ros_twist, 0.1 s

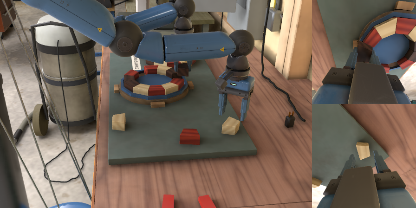R 691 -235 89, 0 0 -100, 81 -59 0, 57. L 588 76 114, 0 0 -100, -100 9 0, 38. Base. Camera 358 -1186 657, 9 87 -48, 99 -10 -1

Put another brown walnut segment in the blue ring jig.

right_twist: {linear: {x: 0.000, y: 0.000, z: 0.000}, angular: {x: 0.00, y: 0.00, z: 0.00}}
right_gripper: {position: 0.057}
left_twist: {linear: {x: 0.006, y: 0.048, z: -0.006}, angular: {x: 0.00, y: 0.00, z: 0.26}}
left_gripper: {position: 0.000}
cmd_vel: {linear: {x: 0.000, y: 0.000}, angular: {z: 0.00}}
